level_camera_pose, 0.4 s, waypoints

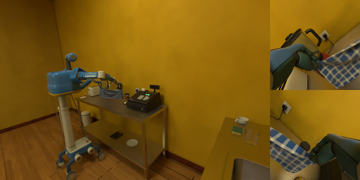R -258 425 2022, 14 97 19, 59 -24 77, 0, tips 15 31 124, 21 46 124, 3 46 124. L -676 426 2343, 14 97 19, -59 23 -77, 0, tips 14 -40 125, 22 -50 125, 4 -53 125. Base. Camera 656, -1 22 98, 100 6 0
R436606756514597519559476577000t500500500i500500500m500500500 L331607836514597519441523423000t500500500i500500500m500500500 B500500500

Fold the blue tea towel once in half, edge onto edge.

Rt503529489i498482491m503492495 Lt504469485i497517492m500509496
